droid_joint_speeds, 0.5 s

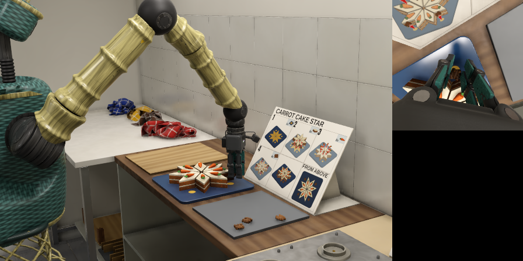R joints 140 16 7 103 -26 -40 65, 750 -280 61, 0 0 -100, -76 -65 0, 25. Torso joints 590. Base. Camera -272 -1744 677, 49 84 -25, 86 -51 -4

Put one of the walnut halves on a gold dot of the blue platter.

[-0.07, -0.01, 0.01, 0.01, -0.03, 0.08, 0.04, 0.72, 0.000, 0.000, 0.000, 0.000]
